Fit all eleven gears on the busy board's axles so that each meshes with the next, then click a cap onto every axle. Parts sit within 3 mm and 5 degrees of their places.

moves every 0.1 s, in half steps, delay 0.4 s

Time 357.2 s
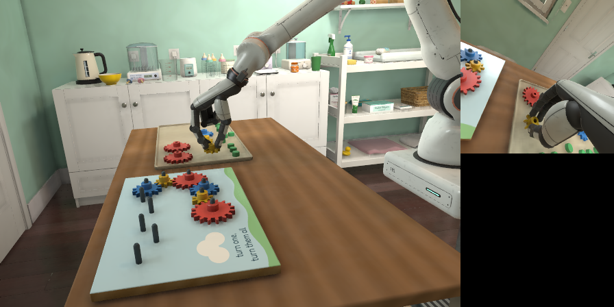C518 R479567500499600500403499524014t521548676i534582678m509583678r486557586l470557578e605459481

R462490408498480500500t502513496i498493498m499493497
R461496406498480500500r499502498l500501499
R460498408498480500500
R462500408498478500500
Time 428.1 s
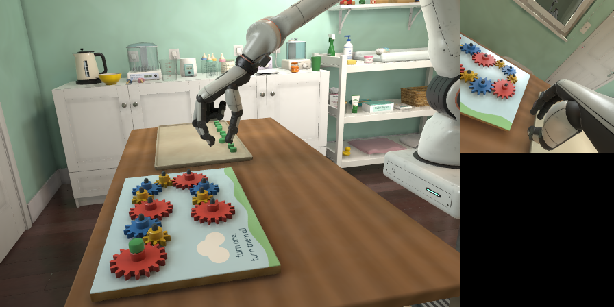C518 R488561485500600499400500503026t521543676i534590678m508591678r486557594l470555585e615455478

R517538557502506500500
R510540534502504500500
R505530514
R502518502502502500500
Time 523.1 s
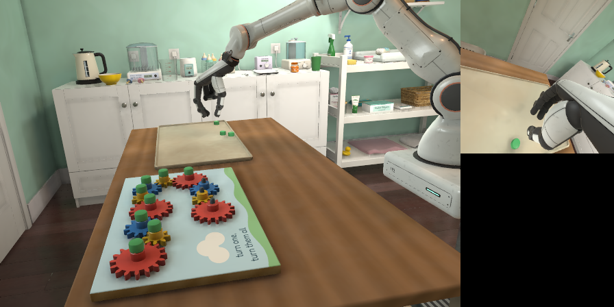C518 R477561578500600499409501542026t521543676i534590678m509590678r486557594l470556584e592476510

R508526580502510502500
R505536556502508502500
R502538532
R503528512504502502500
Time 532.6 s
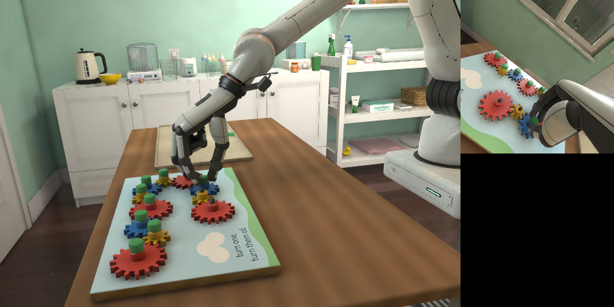C518 R477569432499600500402499480011t521548676i534581677m508580677r486561580l469559573e600462464

R500492502
R500490502
hold
hold
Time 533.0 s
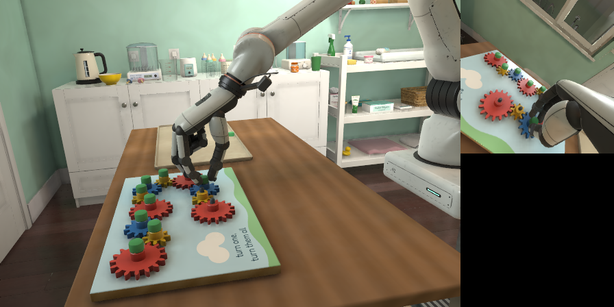C518 R477569432500600500402500480010t521549676i535580677m508580677r486561580l468560572e600462464

Rt502519494i497492497m500492496
Rt500501500i500499500m500499500
Rt500499500i500501500m500501500
Rt500499500i500501500m500501500
Rt500499499i500502499m500502499
Rt500499500i500502500m500503500
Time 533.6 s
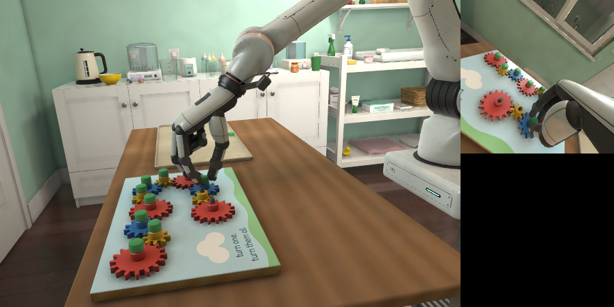C518 R477569432500600500402500480013t521548676i535582678m508581677r486561580l468560572e600461464

Rt500496499i500506500m500507500r500497504l501497503
Rt500497500i499506501m501506501r500496505l500498504
Rr500498509l501497508
Rr500499507l501500505
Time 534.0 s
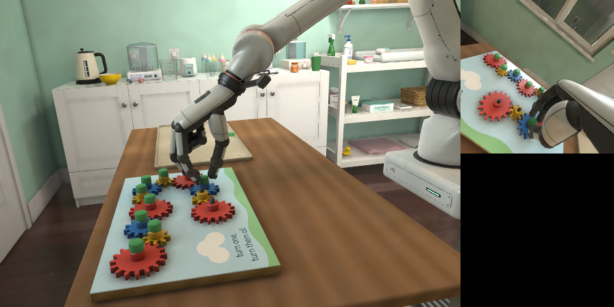C518 R477568432500600500402500480017t521545676i535584677m508583677r486561580l468560572e601461464

R502490502m500501500r500500504l501500503
R502472502r500500503l501500502
R503464520t500501500r500500503l500500502
R505470556r500500503l500500502
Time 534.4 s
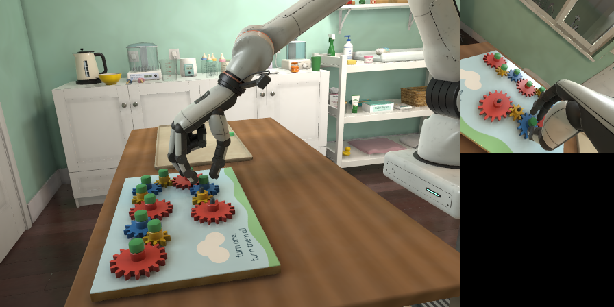C518 R477568432500600500402500480026t521542676i534590678m509589678r486558589l469556580e600461464

R506482588r500500502l500500502
R507490604500502500500
R509498608r500500501
R509500610l501499501
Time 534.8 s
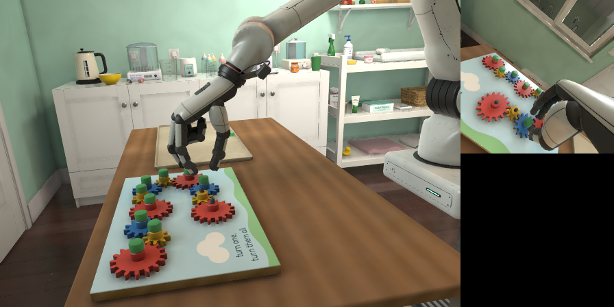C518 R477562437500600500402500480026t521543676i534590678m509590678r486557592l469557582e603460467

R509500612500502498500
R509498610l501499501
R509498608500502500500
R509498610
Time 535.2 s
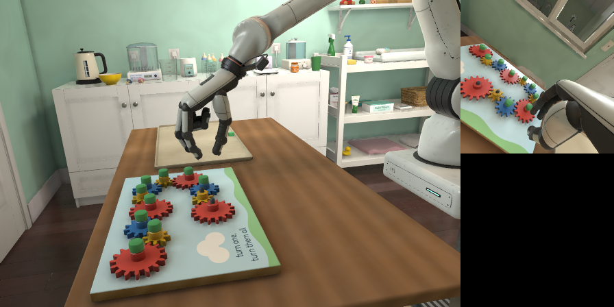C518 R479561460500600500402500480026t521543676i534590678m509590678r486557594l469556584e606458473

R509498610502502500500
R507498610
R509498610502502500500
R509500610500504498500
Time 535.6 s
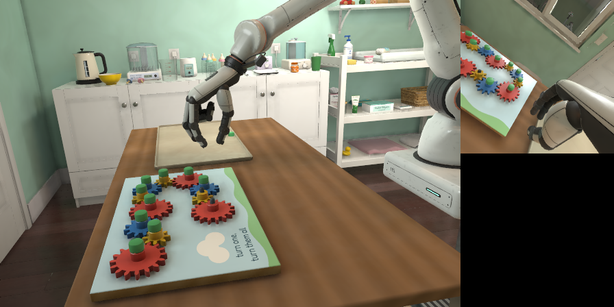C518 R481561484500600499402499482026t521543676i534590678m509590678r486557594l470555585e607458480

R509498608
R509498608502502500500
R509500610
R509500608502502500500
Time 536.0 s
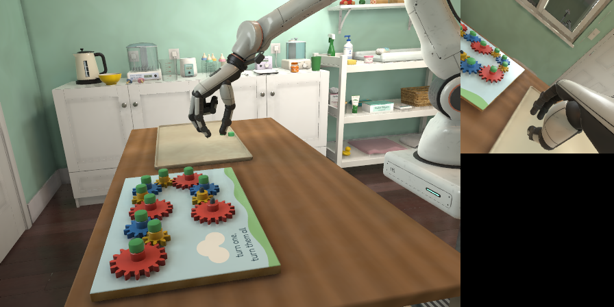C518 R482561508500600499401500483026t521543676i534590678m509590678r486557594l470555585e605460487

R509498608
R509498608500502500500
R509504606
R509512602502502500500
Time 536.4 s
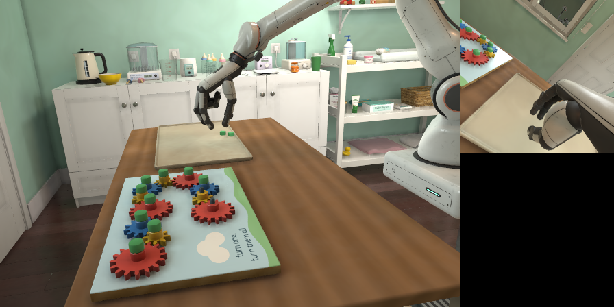C518 R484561532500600500401500484026t521543676i534590678m509590678r486557594l470555585e602463496

R506524590
R505538564502502502500
R504540536
R503530514
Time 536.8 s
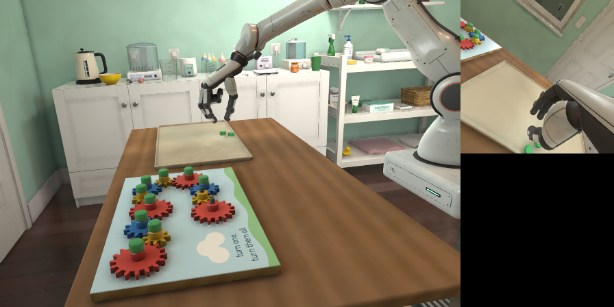C518 R486563556500600499401500485026t521543676i534590678m509590678r486557594l470555585e598470507

R502516502
R502506498
R502500498500502500500
hold
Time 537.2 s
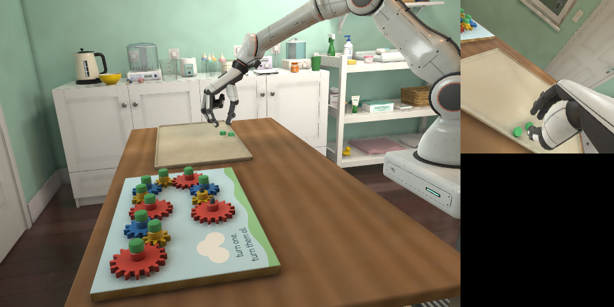C518 R486571566500600500401500486026t521543676i534590678m509590678r486557594l470555585e595475513

R502496498
R502504500
R502518502
R504526502
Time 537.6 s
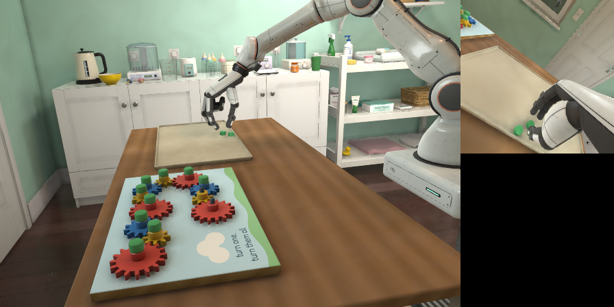C518 R486572566500600500401500487026t521543676i534590678m509590678r486557594l470555585e594475513

R502522502
R502512500
R502504498
R502500498
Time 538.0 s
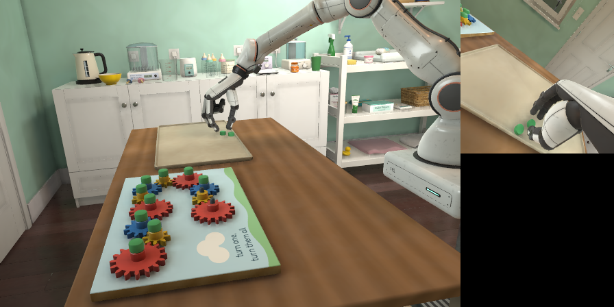C518 R487575566500600500401500487026t521543676i534590678m509590678r486557594l470555585e594476514

hold
Ri499501500
hold
hold
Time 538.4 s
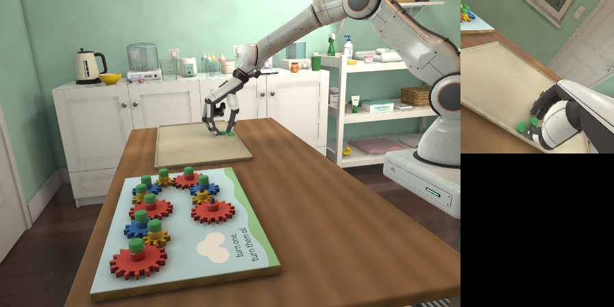C518 R487578566500600500401500487026t521543676i533590678m509590678r486557594l470555585e593477514

Rt500504500i500495500m500496500
hold
Rt500504500i500495500m500496500
Rt500503500i500494500m500496500
Rt500503500m500496500
Rt500499500i500494499m501500500
Rt501503499i500498499m500499499
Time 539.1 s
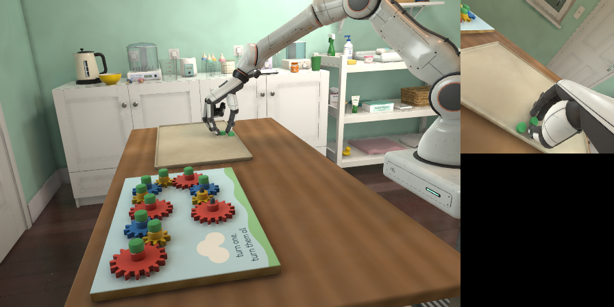C518 R486578566500600500401500487018t521547676i533586678m509586678r486557594l470555585e593477514

Rt501508498i499498499m500498499r500500497l500501497
Rt501512497i499497498m499496498r500500496l501500496
Rt501510497r500500496l501501496
R502490500t501510497i499495498m500495498r500500496l501501496
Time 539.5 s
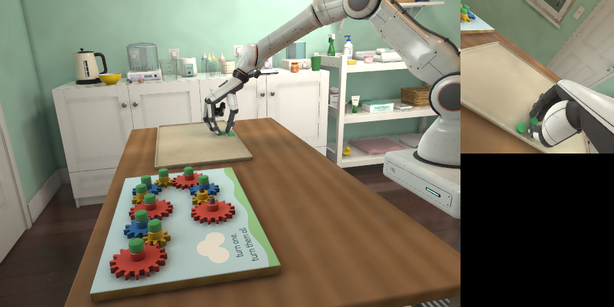C518 R486577566500600500401500487016t521546677i534582678m509585678r486557594l470555585e593477514

R502474500t501509498r500500496
R502452490r500501496l500501497
R501436476500498500500r500501496l500501497
R498434452
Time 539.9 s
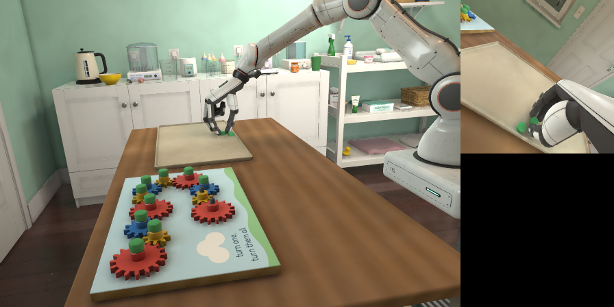C518 R487577566500600500401500487014t521548676i534583678m508584677r486557589l470556580e593477514

R496444424500498500500i499495499r500501496l500501497
R495462404500496500500
R497478396r499501497l500501497
R497490394500496498500
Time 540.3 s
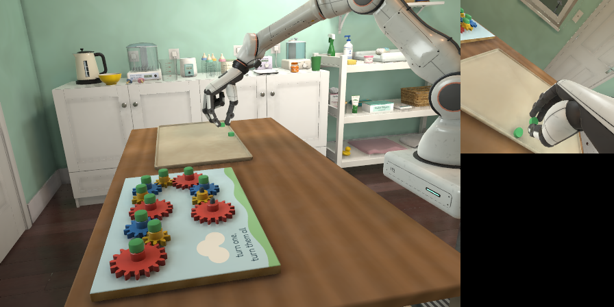C518 R486566561500600500401500486014t521548676i534583678m509584677r486558584l470558576e596472510

R495494394m500496499r499502498l500501499
R495496396500496500500
R497498394498496500500
R497498394498496500500
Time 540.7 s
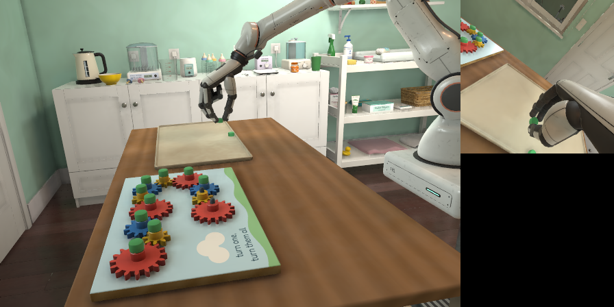C518 R485560539500600500401500484014t521548676i534582678m509584677r486559581l469559573e601464499

R495498394498496500500
R495498394500496500500
R497498396500496500500
R497498396498494500500
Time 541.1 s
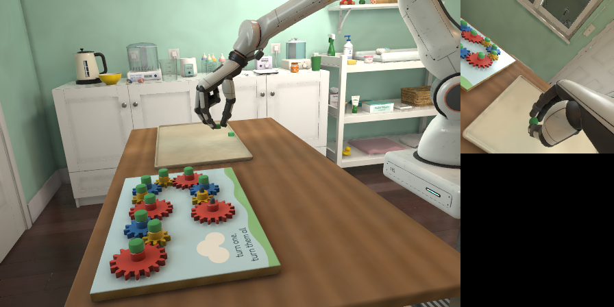C518 R483560516500600500402500481014t521548676i534582678m509584678r485560580l469560572e604460490

R497496394
R495498396498496502500
R495498394498496502500
R497498396498496500500
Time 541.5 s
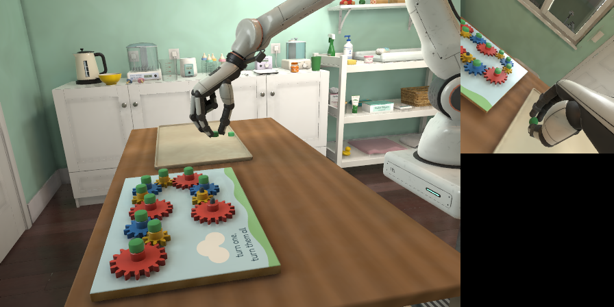C518 R482560493500600501402501478014t521548676i534582678m509584678r485560580l469560572e606458483

R495496396500496500500
R495496394500496500500
R495498394498496500500
R497498396498496502500
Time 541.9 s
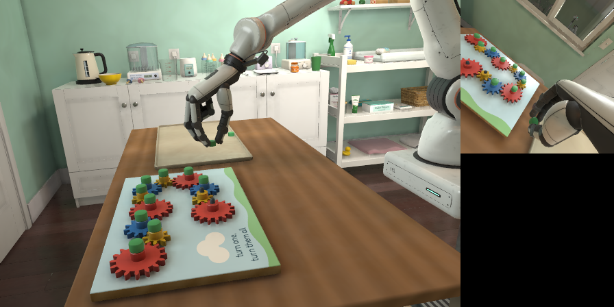C518 R480560470500600500403500475014t521548676i534582678m509584678r485560580l469560572e607458477

R497498396498496502500
R497498398498496500500
R495500400498496500500
R496502410
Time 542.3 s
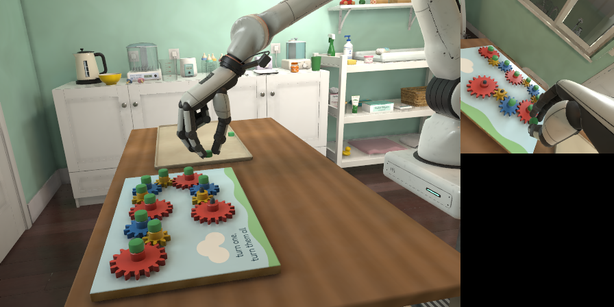C518 R479560447500600501404500473014t521548676i534582678m509584678r485560580l469560572e605458470

R499508428498498502500
R500512452
R499514474
R500512492
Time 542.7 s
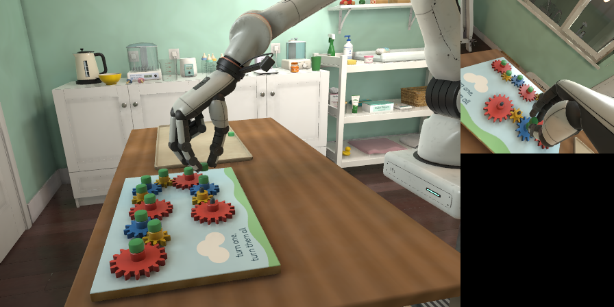C518 R478561425501600500404501470014t521548676i534582678m509584678r485560580l469560572e602461464

hold
R502500502
hold
hold
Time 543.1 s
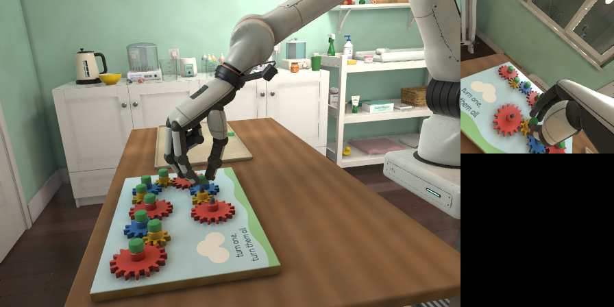C518 R477564418500600500405500470014t521548676i534582678m509584678r485560580l469560572e600462461

hold
hold
R502498504
hold
R502498504
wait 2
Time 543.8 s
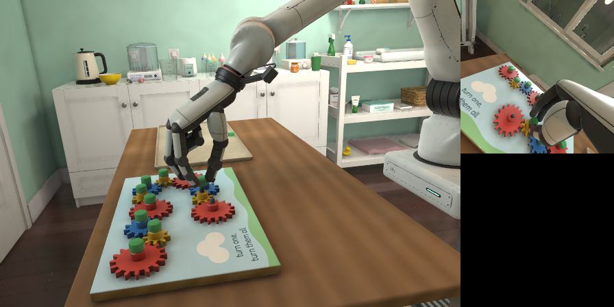C518 R477564418500600500405500470014t521548676i534582678m509584678r485560580l469560572e600462461

R502504502
R502510504
R502514504
R500512504
R502514502
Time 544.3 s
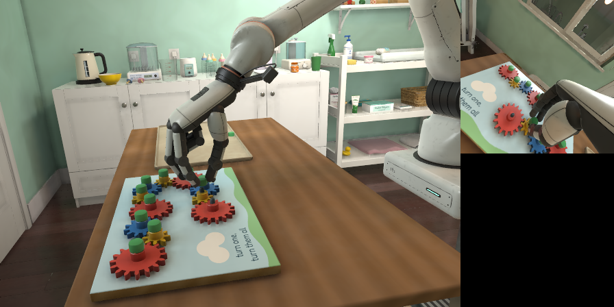C518 R477564418500600500405500470014t521548676i534582678m509584678r485560580l469560572e600462461

R502514502
R502512500
R502512502
R502512502
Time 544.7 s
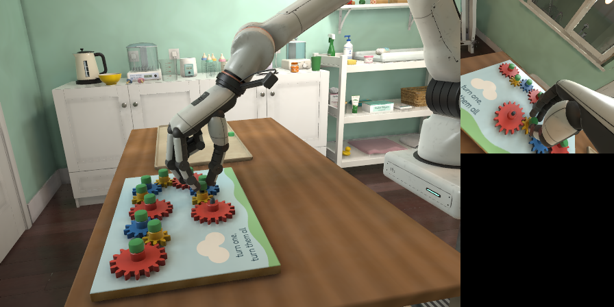C518 R477567419500600500405500470014t521548676i534582678m509584678r485560580l469560572e599463461

hold
hold
Rt502519494i499493498m499492497r500500501l501499501
Rt504531488i498487495m499486493l501499502
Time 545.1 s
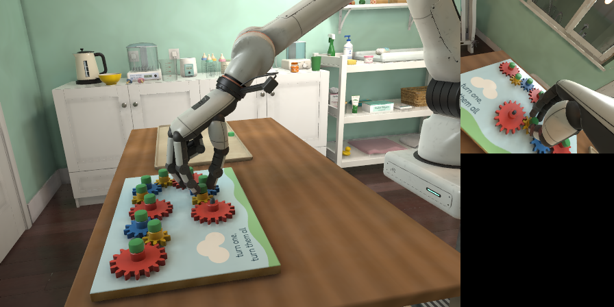C518 R477569419499600499405499470014t521548677i533582678m509584678r485560580l469560572e598463461

R500514502t505537485i497484494m499484492l501499501
R500518500i497483494m499484493r500501499
Rt504536485i497484494l500501499
Ri496483493
R502510502r500501499
R500502502
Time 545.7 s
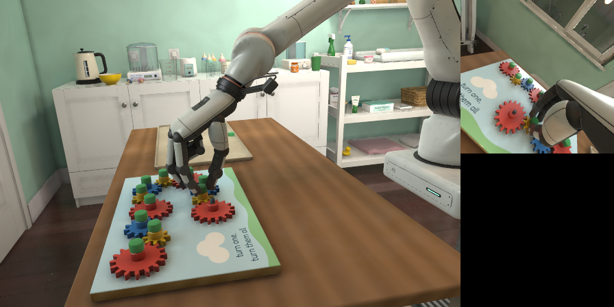C518 R477569419499600499405499470011t522549676i534581677m509582676r486560581l469559573e598463461

R500496502
R500490502
R500490502
hold
hold
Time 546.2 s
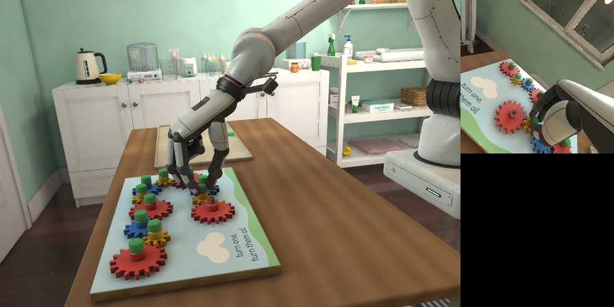C518 R477569419500600499405500470011t521549676i534581678m508582677r486561580l469560573e598463461

Rt502518494i498491497m500492496
R500490502t500499500i500499500m500499500
Ri500501500m500501500
Rt500499500i500501500m500501500
Rt500499499i500502499m500502499
Rt500498500i500503500m500503500
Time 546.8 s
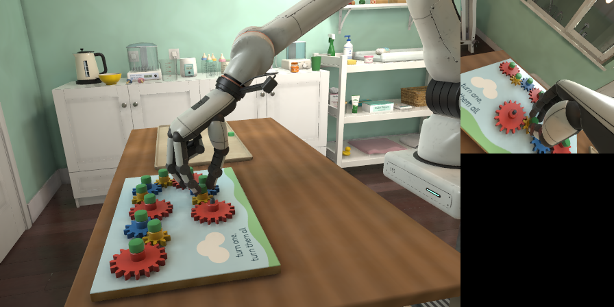C518 R477568419500600500405500470013t521548676i534582678m508583678r486561580l469560573e598463461

Rt500496500i500507500m500505500r500497504l501497503
R502500500m500505501r500498504l500498504
Rr500497509l501497508
Rm501502500l501499505
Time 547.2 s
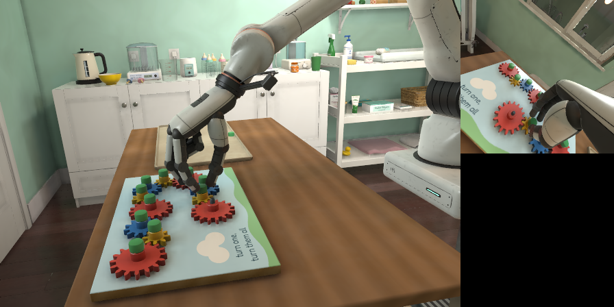C518 R477567419500600500405500470017t521546676i534584677m508585677r486561580l469560573e599463461

R502490502r500500505
R502474502r500500503l500500502
R503466520r500500503l500500502
R509472554502504500500r500500503l500500502
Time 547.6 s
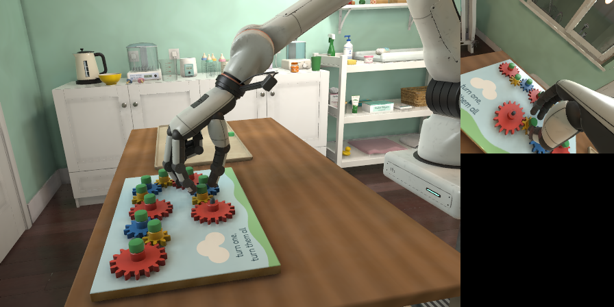C518 R477568419500600500405500470026t521543676i534590678m508590678r486558588l469556580e598463461

R512484586500510500500r500500502l501500502
R513492602500512500500l501500502
R513496607500512498500r500499501
R513498609500514498500l500499501
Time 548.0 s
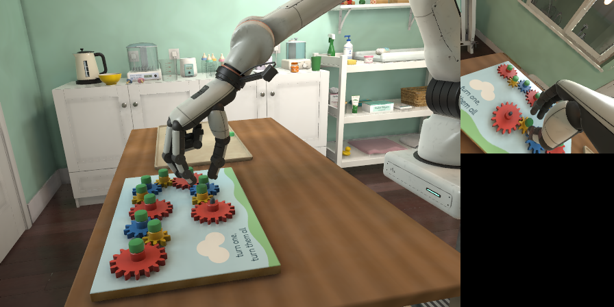C518 R478562424500600500404500471026t521543676i534590678m509590678r486558592l469556582e602461463

R513498607502516500500
R513500605502516500500
R515500605502514498500
R515498609502516498500
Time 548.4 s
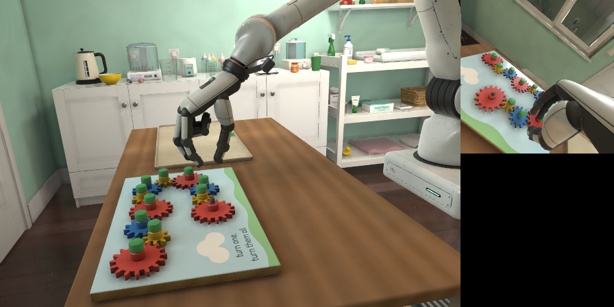C518 R480561447500600499402500480026t521543676i534590678m509590678r486557594l470556584e607458470

R513498607502516500500
R513498607502516500500
R515498605502516500500
R515498605502516500500
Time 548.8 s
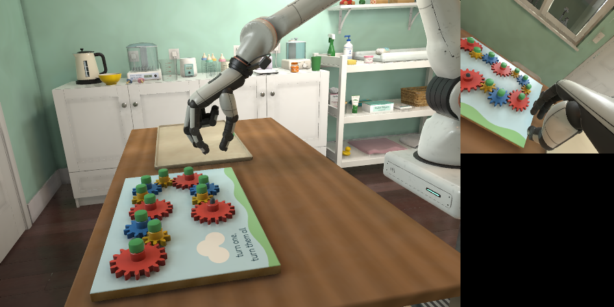C518 R483561470500600499400500492026t521543676i534590678m509590678r486557594l469555585e611456475

R513498605502516500500
R513500607502516498500
R513498607502518498500
R513498605502516500500
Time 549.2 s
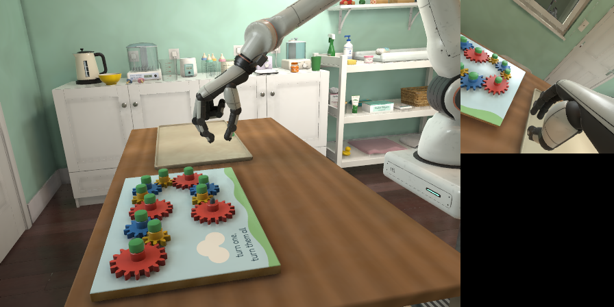C518 R486561493499600499400499505026t521543676i534590678m509590678r486557594l469555585e613455480

R513498605504516500500
R513500607504516500500
R515500605502516500500
R515498605502514500500
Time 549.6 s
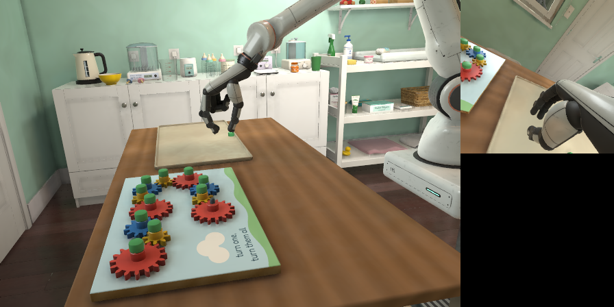C518 R489561516500600499401500517026t521543676i534590678m509590678r486557594l469555585e612456485

R513504604502514500500
R513512600502514500500
R512526584502512500500
R509538560502508502500
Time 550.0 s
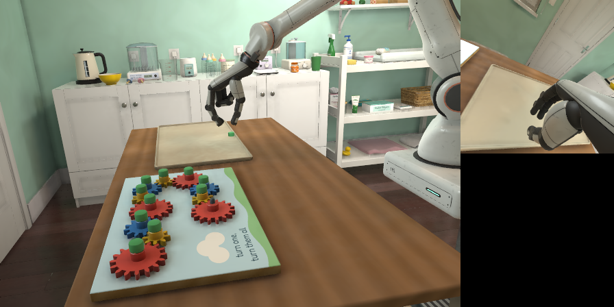C518 R492561540500600499404501528026t521543676i534590678m509590678r486557594l469555585e610458492

R506540534502506502500
R503532514504504500500
R502518502
hold
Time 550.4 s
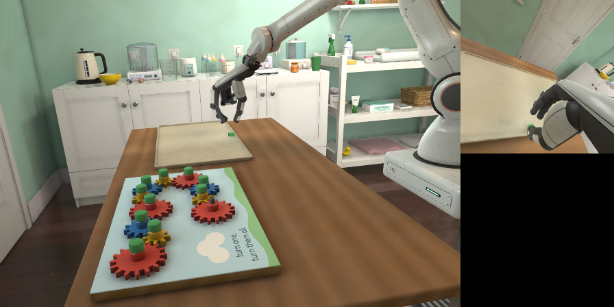C518 R494567558500600499407501536026t521543676i534590678m509590678r486557594l469555585e606462499

hold
R500498498
hold
R510504496
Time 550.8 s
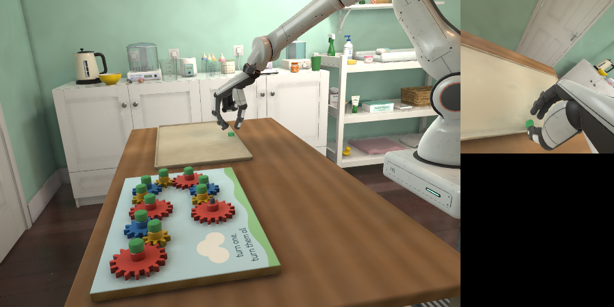C518 R494572561500600500407500538026t521543676i534590678m509590678r486557594l469555585e604463500

R527510489
R529514489
R516514495
R500510498
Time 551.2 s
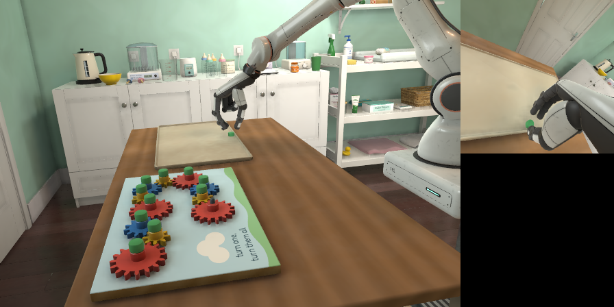C518 R495572560500600500407500538026t521543676i534590678m509590678r486557594l469555585e604463500

R492506496m500500501
R486506495i500502501
R482504493m500503502
R482504491
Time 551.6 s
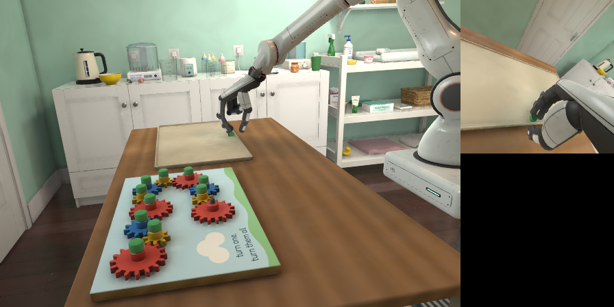C518 R498575559500600501407500538025t521543676i534589678m509589677r486557594l469555585e606462499

R482504491i500499500m500506503
R488500495m500507503
R494494496m500508504
R490490502
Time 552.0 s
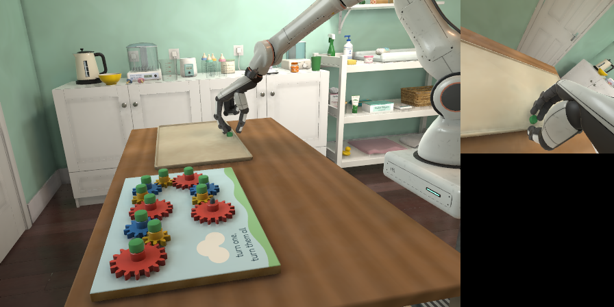C518 R494575558500600501407500538025t521543676i534591678m509586676r486557594l469555585e604463500

R474488509
R472490509m500499500
R486494505m500497498
hold
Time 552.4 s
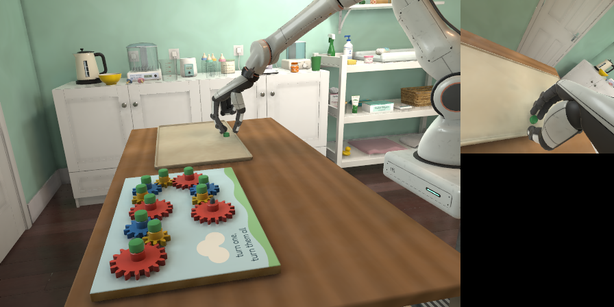C518 R492574558500600500407500538028t521543676i534590678m509593680r486557594l469555585e603464500

Rm500498499
hold
hold
hold
